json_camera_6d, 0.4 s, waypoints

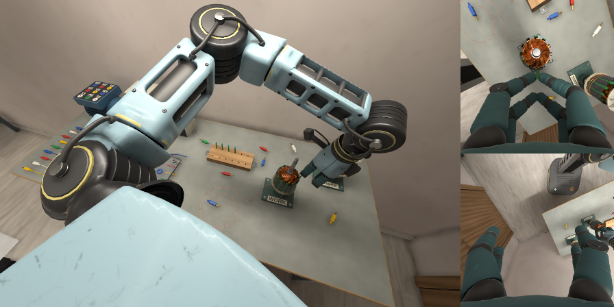R 435 169 -57, 0 59 81, -74 -54 39, 112, tips 19 -66 131, 19 66 131, -19 66 131, -19 -66 131. L 229 60 478, -9 47 88, 74 -56 38, 2, tips 18 9 130, 19 -9 131, -19 -6 131, -19 6 131. Base. Head 42 54. Camera 643, 0 -59 -81
{"right": {"position": [0.435, 0.169, -0.057], "rotation": [-0.670, 0.601, -0.436, -0.743, -0.543, 0.392], "gripper": 0.112, "thumb": [0.019, -0.066, 0.131], "index": [0.019, 0.066, 0.131], "middle": [-0.019, 0.066, 0.131], "ring": [-0.019, -0.066, 0.131]}, "left": {"position": [0.229, 0.060, 0.478], "rotation": [-0.670, -0.680, 0.297, 0.736, -0.560, 0.381], "gripper": 0.002, "thumb": [0.018, 0.009, 0.130], "index": [0.019, -0.009, 0.131], "middle": [-0.019, -0.006, 0.131], "ring": [-0.019, 0.006, 0.131]}, "base": [0.000, 0.000, 0.000], "head": [0.735, 0.943]}

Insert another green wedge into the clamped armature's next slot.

{"right": {"position": [0.435, 0.169, -0.056], "rotation": [-0.670, 0.601, -0.436, -0.743, -0.543, 0.393], "gripper": 0.112, "thumb": [0.019, -0.066, 0.131], "index": [0.019, 0.066, 0.131], "middle": [-0.019, 0.066, 0.131], "ring": [-0.019, -0.066, 0.131]}, "left": {"position": [0.228, 0.066, 0.484], "rotation": [-0.670, -0.679, 0.300, 0.736, -0.558, 0.384], "gripper": 0.000, "thumb": [0.019, 0.003, 0.128], "index": [0.019, 0.002, 0.125], "middle": [-0.019, 0.004, 0.126], "ring": [-0.019, -0.004, 0.126]}, "base": [0.000, 0.000, 0.000], "head": [0.733, 0.942]}
